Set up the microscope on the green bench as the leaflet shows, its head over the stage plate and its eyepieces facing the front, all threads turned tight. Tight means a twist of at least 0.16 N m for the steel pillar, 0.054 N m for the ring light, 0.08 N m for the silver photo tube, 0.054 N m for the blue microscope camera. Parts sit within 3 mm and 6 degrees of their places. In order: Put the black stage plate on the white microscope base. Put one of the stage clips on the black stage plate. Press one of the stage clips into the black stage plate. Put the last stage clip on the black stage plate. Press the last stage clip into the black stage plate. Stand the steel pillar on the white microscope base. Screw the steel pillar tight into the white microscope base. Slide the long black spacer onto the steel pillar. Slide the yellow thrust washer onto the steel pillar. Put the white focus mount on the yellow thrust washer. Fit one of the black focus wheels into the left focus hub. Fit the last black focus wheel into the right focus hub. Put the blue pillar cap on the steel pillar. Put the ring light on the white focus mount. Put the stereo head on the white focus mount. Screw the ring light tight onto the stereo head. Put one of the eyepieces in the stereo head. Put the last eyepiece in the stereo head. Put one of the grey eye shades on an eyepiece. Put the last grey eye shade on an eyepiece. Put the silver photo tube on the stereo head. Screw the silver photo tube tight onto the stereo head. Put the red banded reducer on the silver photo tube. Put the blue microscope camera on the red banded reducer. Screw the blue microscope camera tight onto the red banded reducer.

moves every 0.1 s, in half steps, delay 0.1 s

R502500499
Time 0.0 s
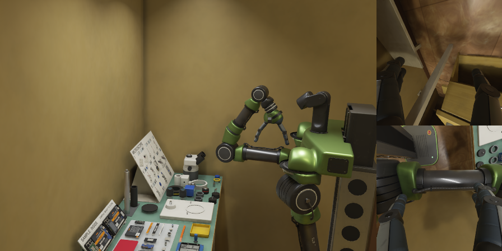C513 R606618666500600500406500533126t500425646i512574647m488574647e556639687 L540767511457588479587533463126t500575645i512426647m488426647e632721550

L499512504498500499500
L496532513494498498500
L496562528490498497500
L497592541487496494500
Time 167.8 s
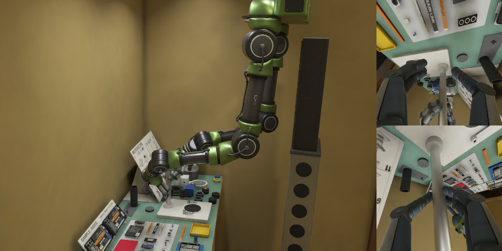C513 R484660646451573453567497426015t500481644i512514644m488514647e602599689 L473671615520591537411500546048t500533646i512468647m488468647e562599585

R506500495500570500500
R506500493500586500500
R504500493500594500500
R504500493500596500500
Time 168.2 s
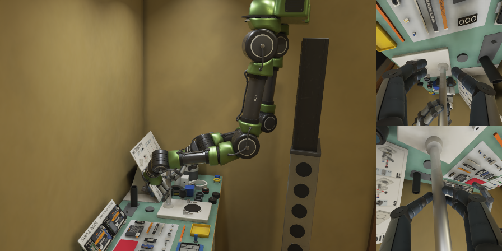C513 R484661646437573475533497406015t500481644i512514644m488514647e596599685 L473671615520591537411500546048t500533646i512468647m488468647e562599585

R502500492500588500500
R502498494500574500500
R503496497500548500500
R502494499
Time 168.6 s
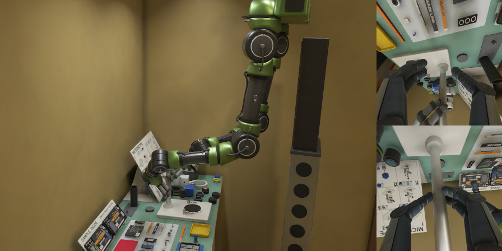C513 R484661645432573508485497401015t500481644i512514644m488514647e584596674 L473671615520591537411500546048t500533646i512468647m488468647e562599585

hold
R504494501498502499500
hold
hold
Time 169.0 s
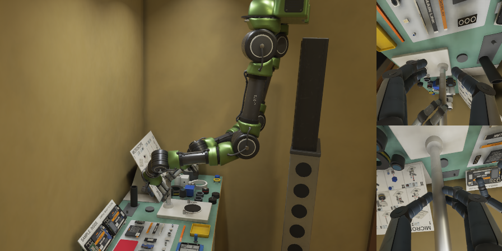C513 R484661645433573512478497402015t500481644i512514644m488514647e583596673 L473671615520591537411500546048t500533646i512468647m488468647e562599585

hold
R502498501t500517493i500488495m500483493 Lt500499500i500501500m500501500
Rt500501500i500499500m500499500 Lt500489497i500508498m500508498
Rt500499500i500501500m500501500 Lt500496500i500503500m500504500
Rt500498500i500503500m500503500 Lt500490498i500507499m500508499
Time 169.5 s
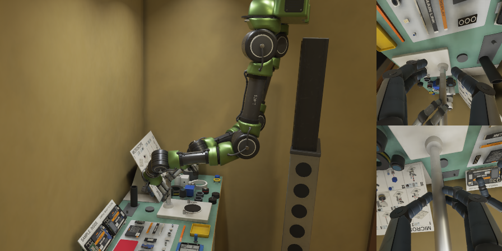C513 R484660645433573512478497402019t500479645i512515645m488515647e583595673 L473671615520591537411500546037t500526644i512473646m488472646e562599585

Rt500497500i500504500m500503500 Lt500480493i500516496m500517496
R504498501t500492500i500509501m500512499 Lt500502501i500500501m500500501
R517486499t500482500i500519501m500520499 Lm500495501
R532470497t500477500i500525501m500525499 L503496503
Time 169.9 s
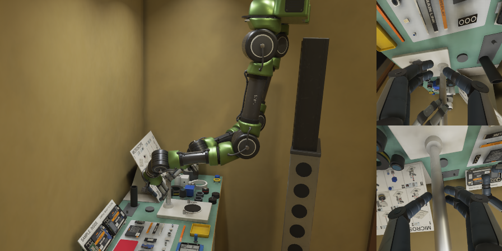C513 R484660645433573512478497402037t500470645i512524645m488525647e583596673 L473671615520591537411500546029t500523644i512477646m488477646e562599585

R548458493503492497500t500474500i500529501m500527500 L504480514495504503500
R556460493506482493500t500476500i500527501m500526500 L507458527492510506500
R556484495513464485500t500485500 L507428546484518512500
R550510500517446476500 L511402562478522517500
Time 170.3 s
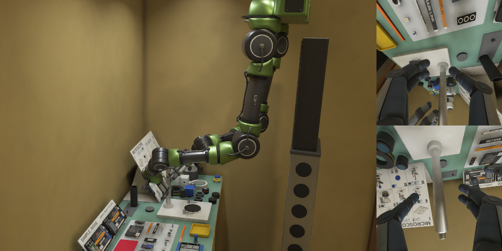C513 R491654644434575510484499401092t500444646i512553647m488553647e590598678 L474667617519592534413500549037t500528646i512474647m488473646e564599585

R544532500522432469500 L513382577474528519500
R539542503522426467500 L519374587471530521500
R537546502522422467500 L526376595469534520500
R535550502524422467500 L536388600469536522500
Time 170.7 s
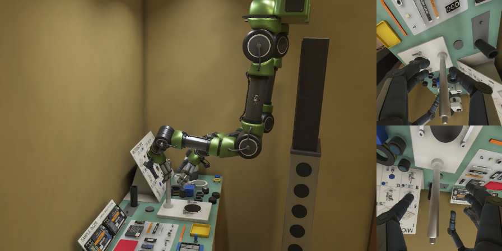C513 R499660643448585496523510403102t500440645i512559647m488559647e597599684 L476648630512598517422499563038t500528646i512473647m488473646e565599586

R533552501523422469500 L542422593472534519500
R533554501523424469500 L543462581477528514500
R531558501523424469500 L531508551485518508500
R531562501523422469500 L517540526
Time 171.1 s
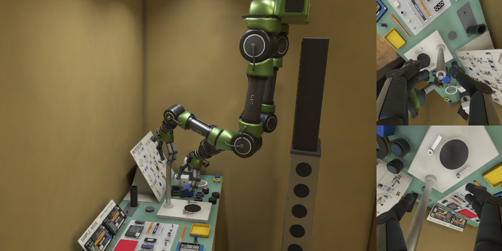C513 R504669643468594489565514426102t500440645i512559647m488559647e601599687 L482636644503600499435503576038t500528646i512473647m488473646e564599588

R530568498525422470500 L507556506
R530572498525424470500 L502552499
R526576497522430473500 L502534499
R523576498519440478500
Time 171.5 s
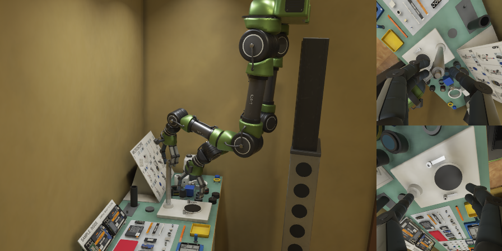C513 R510683643493600495595506468102t500440645i512559647m488559647e599599686 L483645646502600497437504578038t500528646i512473647m488473646e565599587

R516568501511458484500 L502504501
R512556501
R506534500501492496500
R504518501
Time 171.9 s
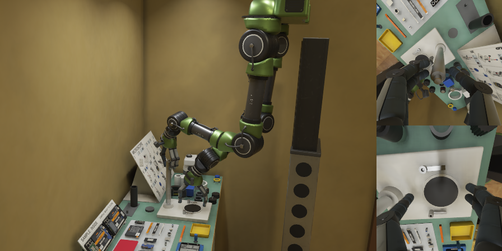C513 R513693643500600500599500487102t500440645i512559647m488559647e595599683 L483646646502600497437504578038t500528646i512473647m488473646e565599587

R500510500
R500514500
R501518498
R502518499
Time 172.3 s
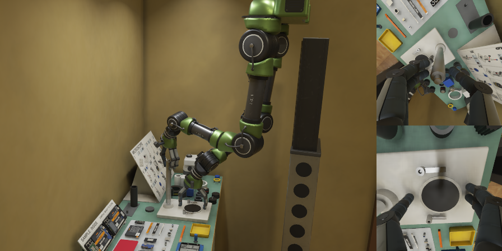C513 R512695643500600500599500487102t500440645i512559647m488559647e593598683 L483646646502600497437504578038t500528646i512473647m488473646e565599587

R504516499m500499500
R506516500
hold
Ri500498501m500498501
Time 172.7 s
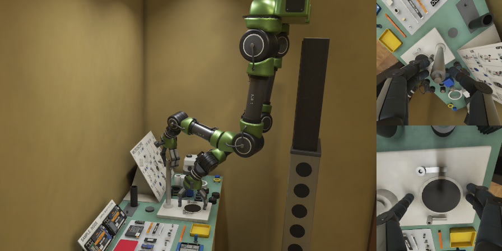C513 R512695643501600500599499487103t500440645i512560646m488560646e593598682 L483646646502600497437504578038t500528646i512473647m488473646e565599587

hold
hold
Rm500497501
hold
Rt500500501i500497501 L499498498
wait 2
Ri500497501m500496501
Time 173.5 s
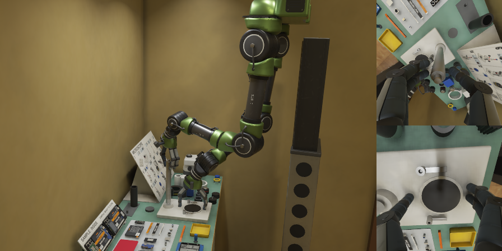C513 R512695643501600500599499487103t500440646i512560646m488560646e593598682 L483646646502600497437504577038t500528646i512473647m488473646e565599587

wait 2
Ri500496501 L499500498t500495500i500506500m500505500
hold
Lt500495500i500506500
L499500498500504500500t500495500i500506500m500505500
Rt500501500i500496502m500496502 L501500498500524500500t500495500i500506500m500505500
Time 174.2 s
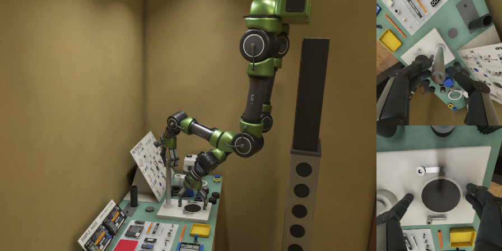C513 R512695643501600500599499487103t500439646i512560646m488560646e593598682 L483646646502600497437504578027t500523646i512479647m488477646e565599587

L501500498500548500500t500495500i500506500m500505500
Rm500495502 L501500498500574500500t500495500i500506500m500505500
Rm500495501 L501500498500592500500t500500499i500501499m500505500
L502500499500606500500t500500499m500505500
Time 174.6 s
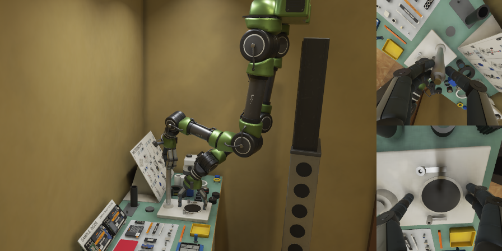C513 R512695643501600500599499487103t500440645i512560647m488560647e593598682 L483646646501600496468504595018t500519646i512484648m488484647e562599588

L502500499501614498500t500492498i500507498m500503499
L500498500501614498500t500479492i500517494m500510496
Ri500496501 L500498500501608498500t500470485i500525489m500518491
L500498500500596500500t500469483i500528487m500521490
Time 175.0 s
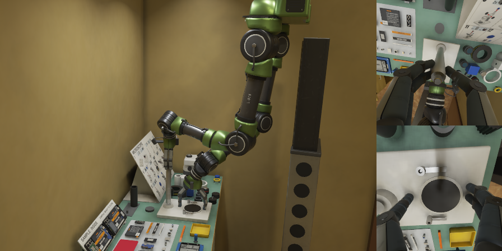C513 R512695643501600500599499487103t500439645i512559647m488559647e593598682 L483646646499600496525504597015t500517645i512484647m488486646e555598592

L499498498500582500500
L498498499500554500500t500471484
Rm500495500
Rt500502500i500495500 L498496499
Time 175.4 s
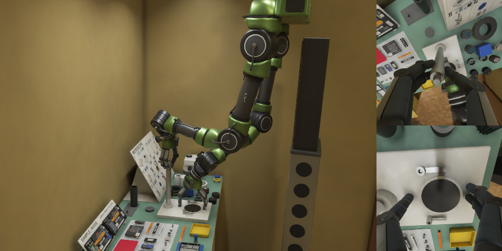C513 R512695643501600500599499487103t500439645i512559647m488559647e593598682 L483646646497600497565504576014t500516645i512484647m488486646e550597594

hold
Ri500495501m500495501
Rt500502501
L498498499500500500500t500485494i500515495m500511496
Lt500501500i500501500m500501500
Rt500503502m500494502 Lt500501500i500499500m500499500
Rt500503501i500495502 Lt500502500i500497500m500497500
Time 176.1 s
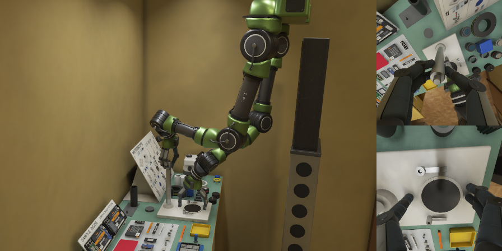C513 R512695643501600500599499487103t500439645i512559646m488559646e593598682 L483646646497600497566504575017t500518645i512482648m488485646e549597595

Lt500503500i500497500m500496500
Lt500508500i500492500m500491500
Lt500516500i500485499m500481500
Lt500522500i500479499m500475500
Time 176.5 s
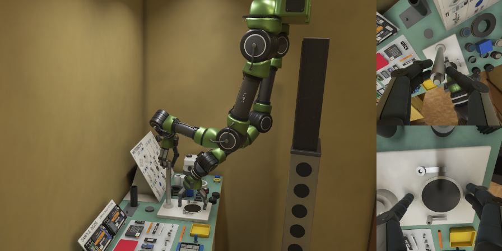C513 R512695643501600500599499487103t500440646i512560647m488560647e593598682 L483646646497600497565504576034t500526645i512475647m488476647e549597595

Ri500494501 Lt500526500i500475499m500473500
Lt500521500i500479500m500479500
hold
Rt500503501i500494501m500493501
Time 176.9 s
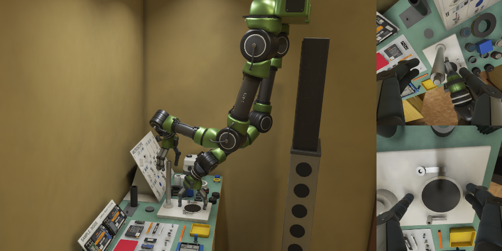C513 R512695643501600500599499487103t500440645i512560647m488559647e593598682 L483646646497600497565504576089t500554646i512448647m488447647e549597595

hold
Ri500493501
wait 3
Rt500504501
Ri500493502
hold
L501498498500490500500
L501496498500472500500
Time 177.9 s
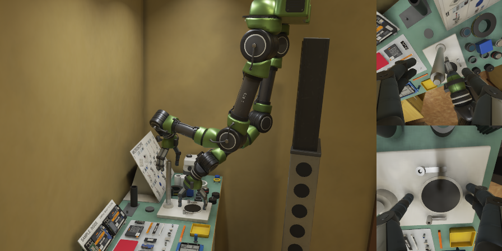C513 R512695643501600500599499487103t500439646i512559647m488559646e593598682 L483646646497600497564504576090t500554646i512448647m488447647e549597595

L500496500500450500500
Rt500504501 L500494500500436500500
L498494499502424501500
L499492498502414501500
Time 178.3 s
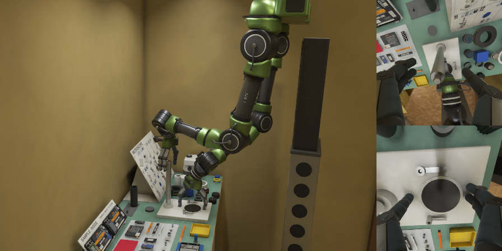C513 R512695643501600500599499487103t500439646i512559647m488559646e593598682 L483645646499600496536504593090t500554646i512448647m488447647e553598592

Rt500505501m500493502 L499492498502408501500
L499492498500406500500
L498492499499408502500
L501494498499414502500
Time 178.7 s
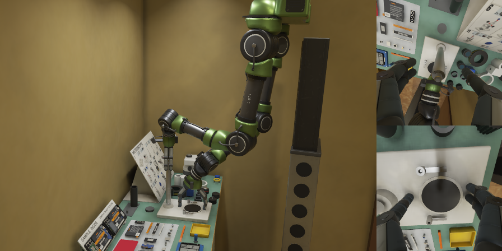C513 R512695643501600500599499487103t500440646i512560647m488559647e593598682 L483644646501600496476505597090t500554646i512448647m488447647e560599589

L501492498501422502500
L501494498501430502500
Ri500492501 L505494491501448502500
L516498480503470503500
